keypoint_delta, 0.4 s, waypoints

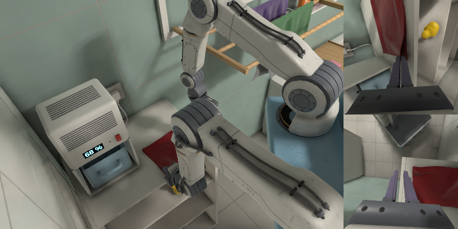R 49 803 707, 20 97 -14, -82 9 -56, 15. L -129 854 554, -43 64 63, 36 77 -53, 2. Camera 1737, -9 71 70, 99 12 0

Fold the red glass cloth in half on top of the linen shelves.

R505424503499500500499500500 L500500500502503498499496503
